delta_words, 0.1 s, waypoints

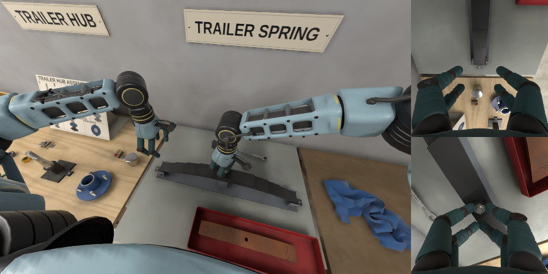R 64 476 250, 0 100 0, -68 -1 -74, 12, tips 19 -14 130, 19 15 130, -19 6 128, -19 -7 128. L -174 397 299, 0 100 0, -23 0 -97, 56, tips 19 36 131, 19 -36 131, -19 -36 131, -19 36 131. Base. Camera 608, 0 76 65, 100 0 0

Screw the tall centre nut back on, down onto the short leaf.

R right 8 away 4 cw 23 close 12t500501500i500499500m500500501r500502499 L right 0 tipaway 0 open 1t500501500i500500500m500499500r500500500 B500500500
